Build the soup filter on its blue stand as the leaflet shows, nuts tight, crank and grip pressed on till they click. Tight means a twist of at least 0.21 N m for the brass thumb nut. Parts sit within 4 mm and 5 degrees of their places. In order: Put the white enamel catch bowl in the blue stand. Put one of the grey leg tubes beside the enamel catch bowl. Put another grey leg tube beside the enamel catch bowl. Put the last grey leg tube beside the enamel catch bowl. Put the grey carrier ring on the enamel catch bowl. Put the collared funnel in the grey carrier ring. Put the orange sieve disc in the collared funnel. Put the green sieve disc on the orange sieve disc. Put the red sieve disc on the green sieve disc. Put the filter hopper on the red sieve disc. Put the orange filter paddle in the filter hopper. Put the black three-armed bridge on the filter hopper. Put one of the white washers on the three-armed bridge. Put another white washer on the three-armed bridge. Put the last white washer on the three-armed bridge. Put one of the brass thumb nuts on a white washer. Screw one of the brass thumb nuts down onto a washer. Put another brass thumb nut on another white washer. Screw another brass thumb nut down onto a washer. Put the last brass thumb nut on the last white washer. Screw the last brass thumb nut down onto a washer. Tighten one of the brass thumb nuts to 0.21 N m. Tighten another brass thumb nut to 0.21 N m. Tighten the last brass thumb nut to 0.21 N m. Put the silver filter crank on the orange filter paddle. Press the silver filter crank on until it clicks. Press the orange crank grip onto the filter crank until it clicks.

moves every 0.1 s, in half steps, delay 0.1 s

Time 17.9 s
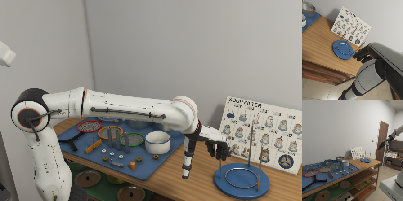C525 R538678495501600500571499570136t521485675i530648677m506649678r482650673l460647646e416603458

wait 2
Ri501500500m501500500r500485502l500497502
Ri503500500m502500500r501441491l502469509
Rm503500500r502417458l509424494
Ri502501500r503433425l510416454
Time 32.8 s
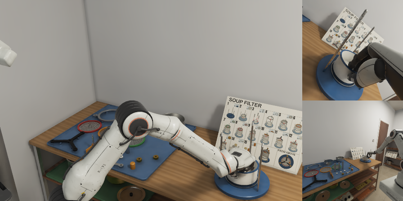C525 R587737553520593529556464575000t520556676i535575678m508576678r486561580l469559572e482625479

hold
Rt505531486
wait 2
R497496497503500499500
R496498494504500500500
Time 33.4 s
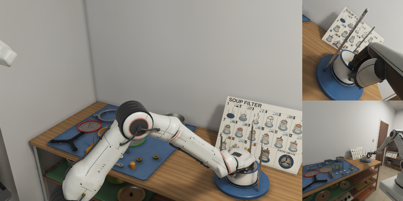C525 R587737553520593530556464575000t520557675i535576678m508576678r486561580l469559572e482625479

R499502493
R499506497
R498508499
R498506499
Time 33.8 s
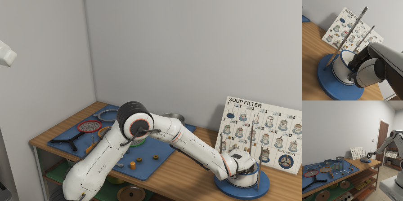C525 R586738553520593531556463574000t520557675i535576678m508576678r486561580l469559572e483626479

R498506499t505531487i496486494
R498506499
R498506499
hold
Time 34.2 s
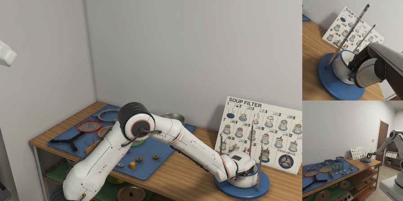C525 R587740553520593531556463574000t520557675i534576678m508576678r486561580l469559572e484626479

R498498499
hold
R498498499
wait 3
Rt505526490i497487495m500485492
Rt502511496i499495498m500493497
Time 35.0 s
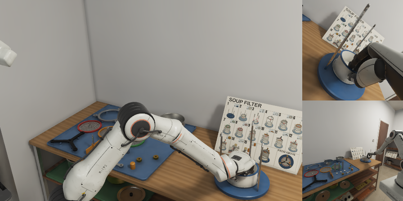C525 R586740553520593531556463574000t520557675i534576678m508576678r486561580l469559572e484626479

Rt500499500i500501500m499500500
Ri500501500m499501500
Rt500499500i500502500m499501500
Rt500498500i500502500m500502500
Rt500496500i500505500m500505499r500500501l500500501
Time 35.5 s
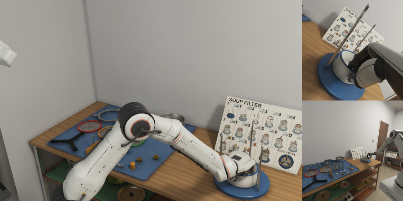C525 R586740553520593531556463574003t520554676i534578678m508578679r486561580l469559572e484626479

Rt501489500i500510500m500511499r500497504l500499502
R498498499t501492501m501508500r500497509l501497507
Ri499505500r500500506l501498504
Rr500499504l501498507
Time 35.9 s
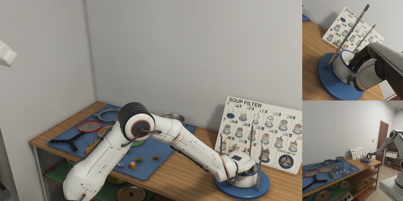C525 R586740553520593531556463574021t521545676i534587678m508588678r486558584l469558576e484626479

Rr500500503l501499506
hold
Rr500500503
Rr500500503
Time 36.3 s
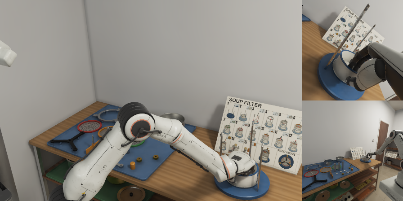C525 R586740553520593531556463574023t521544677i533588678m509588678r486558590l470556584e484626479

R498494499l500500501
R498488499r500499502
R498478499
R499470497l501500500
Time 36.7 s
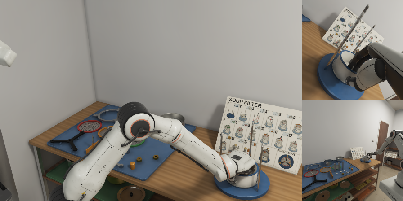C525 R586738553520593531556463574023t521544677i533588678m509588678r486557593l469556585e483625479

R490452487
R479436474
R453440456
R428456444
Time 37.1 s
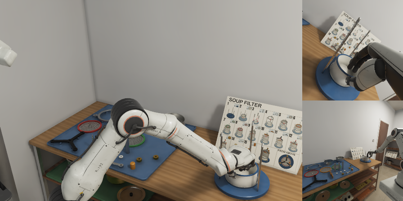C525 R583727549521593531556462574023t521544677i533588678m509588678r486557594l470556585e474618474

R409482474
R402502526
R408516559
R415518562
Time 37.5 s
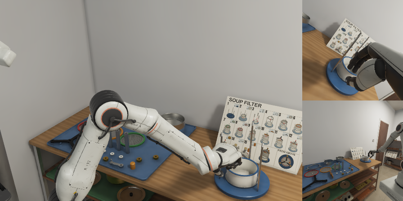C525 R567724546521592532556462574023t521544677i533588678m509588678r486557594l470556585e464611472

R430514553
R439510546
R450508537
R460508529
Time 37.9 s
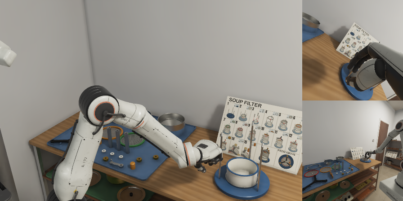C525 R550727560521593531556463574023t521544677i533588678m509588678r486557594l470556585e456609476

R476504516
hold
R498498499
hold
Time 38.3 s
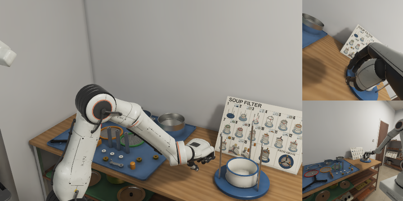C525 R546728563520593531556463574023t521544677i533588678m509588678r486557594l470556585e455609477

hold
B506504500
B518512500
B531520500
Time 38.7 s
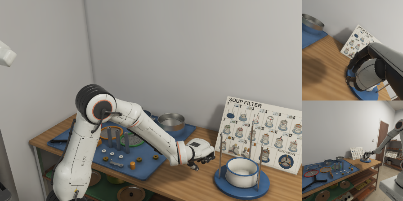C525 R546728563520593531556463574023t521544677i533588678m509588678r486557594l470556585e455609478

B539526500
B542528500
B539525500
B530520500
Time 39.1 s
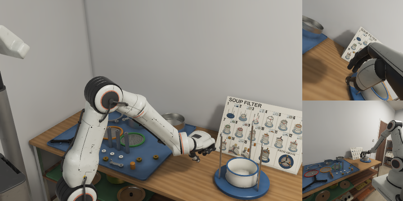C525 R550729585520593531556463574023t521544677i533588678m509588678r486557594l470556585e460609501

B517511500
hold
hold
hold
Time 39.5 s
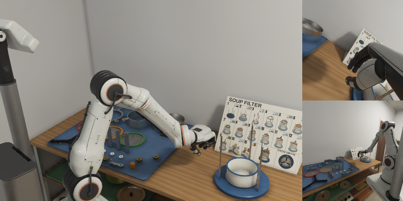C525 R552728592520593531556463574023t521544677i533588678m509588678r486557594l470556585e461609505

hold
hold
hold
hold
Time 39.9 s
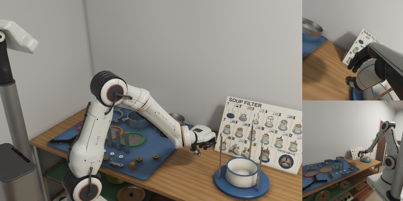C525 R552729592520593531556463574023t521544677i533588678m509588678r486557594l470556585e461609506

R499494497
R499480497e500482500
R498462499e500464500
R500452500e500456500
R499454497e498458499
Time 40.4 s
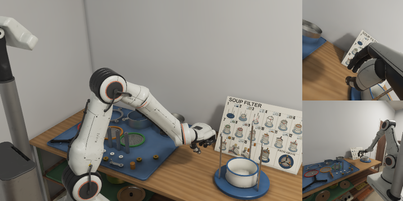C525 R552723592520593531556463574023t521544677i533588678m509588678r486557594l470556585e461602505

R499460497e502460501
R498472499e506468502
R498492499
hold
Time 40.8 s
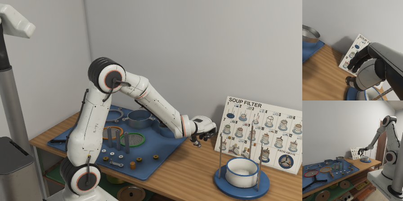C525 R552716592520593531556463574023t521544677i533588678m509588678r486557594l470556585e462596506

hold
hold
hold
R482496507498496504500t500496500i500504500m500505500
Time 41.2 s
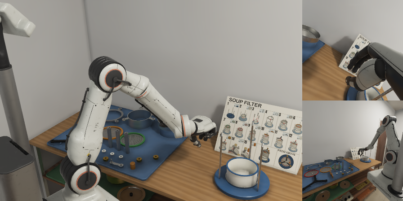C525 R552716592520593531556463574023t521544677i533588678m509588678r486557594l470556585e461596506

R463494517497492507500t500495500i500505500
R440492529495486511500
R422492536496482516500
R404490546494478519500
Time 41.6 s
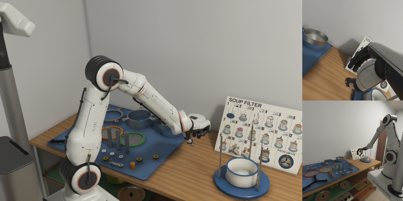C525 R539715598510595530551469580032t521540677i533593678m509593678r486557594l470556585e458595506

R394488551493476521500
R392490554491474520500
R390490555493474523500
R390490555492474525500
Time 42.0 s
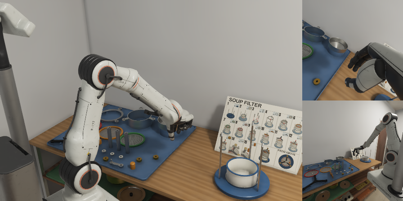C525 R515713610491597524539481590032t521539677i533593678m509593678r486557594l470556585e453594507

R391490554493474523500
R390490555493474523500
R392490554494474524500
R409494546495476522500
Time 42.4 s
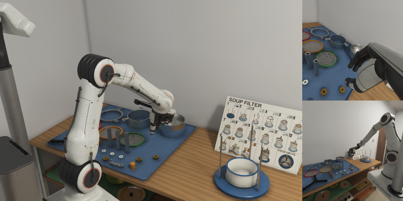C525 R490712622472595514523492597032t521539677i533593678m509593678r486557594l470556585e453595513

R425498538494478519500
R429504535496484516500
R426512536498490510500
R433514530500494506500
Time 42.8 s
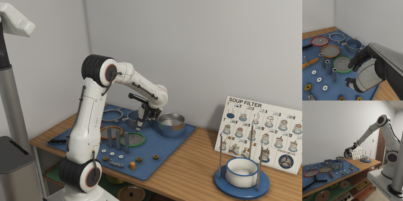C525 R474713630461592506511498599032t521539677i533593678m509593678r486557594l470556585e453598520

R446516525498494506500
R460512518
R471508512501498503500
R485500505501498503500
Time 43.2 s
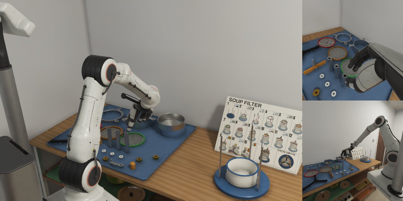C525 R464716635459591503508500600032t521539677i533593678m509593678r486557594l470556585e452600525

R496498500
R501498498
hold
hold
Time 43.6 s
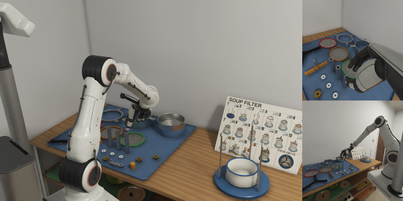C525 R463716635458591503507500600032t521539677i533593678m509593678r486557594l470556585e452600525

hold
R502498496
R502496494
hold
hold
